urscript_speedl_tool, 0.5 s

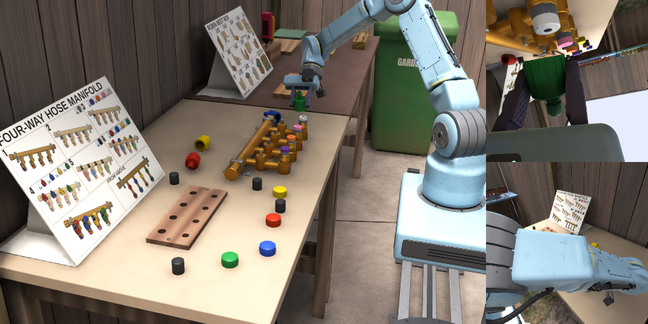R 187 545 1530, -20 67 -71, 94 -8 -33, 37. Camera 662, 0 44 90, 100 0 0

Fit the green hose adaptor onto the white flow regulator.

speedl(in_tool([0.020, 0.014, 0.014, 0.06, -0.18, -0.12]), a=5)
rq_move(159)
